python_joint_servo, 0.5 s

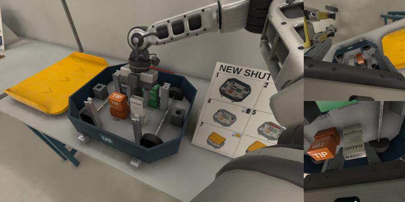R joints 109 45 -121 98 -64 68 99, 432 -185 133, -14 20 -97, -83 -56 0, 49. L joints 124 37 -85 96 -59 110 156, 380 150 405, 0 0 -100, 100 0 0, 110. Torso joints 460. Base. Head -32 45. Camera 109 -43 486, 60 -37 -71, -53 -85 0
right.servo_j([1.894, 0.780, -2.108, 1.719, -1.117, 1.192, 1.725])
right.gripper.move(0.049)
left.servo_j([2.161, 0.651, -1.491, 1.683, -1.028, 1.926, 2.723])
left.gripper.move(0.110)
torso.move(0.460)
base.move(0.000, 0.000, 0.000)
head.move(-0.557, 0.784)

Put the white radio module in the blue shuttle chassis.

right.servo_j([1.833, 0.768, -2.127, 1.703, -1.160, 1.137, 1.718])
right.gripper.move(0.034)
left.servo_j([2.161, 0.650, -1.491, 1.682, -1.029, 1.926, 2.723])
head.move(-0.555, 0.784)
